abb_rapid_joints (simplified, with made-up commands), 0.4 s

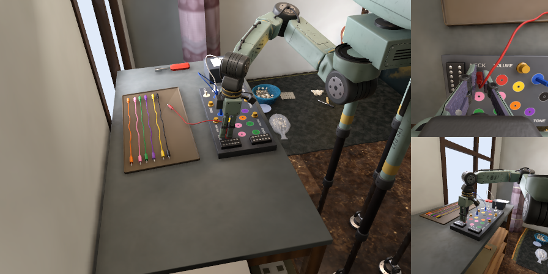R joints 79 105 -83 131 99 -81 54, 605 -67 50, 14 -1 -99, 0 -100 1, 13. Torso joints 578. Base. Camera 782 781 728, -10 -77 -63, -98 17 -5
MoveAbsJ [78.5,105.0,-83.0,131.4,99.4,-81.0,53.8], v10, fine, tool0;
g_MoveTo 12.6;
Set_torso [577.6];
Set_base [0.0,0.0,0.0];

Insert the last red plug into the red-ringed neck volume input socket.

MoveAbsJ [78.8,105.9,-79.9,130.6,102.0,-82.6,53.1], v50, fine, tool0;
g_MoveTo 24.9;
